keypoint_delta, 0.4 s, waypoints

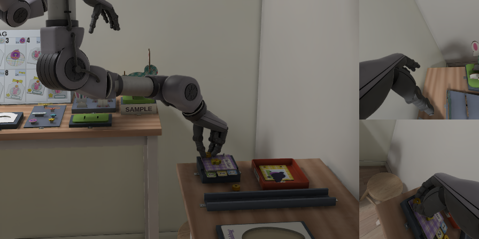R 76 559 1436, -1 100 0, 79 1 62, 12, tips 15 35 124, 22 63 125, 5 61 125, -12 43 56, -28 40 51. L -287 327 2130, 0 100 0, -73 0 -68, 96, tips 15 12 123, 26 -105 124, 5 -106 125, -16 -106 122, -40 -102 103. Base. Camera 609, 0 31 95, 100 0 0

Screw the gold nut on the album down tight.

R500500502508500524497500477t501512496i500494498m500493497r500500500l500499501 L500500500 B500500500
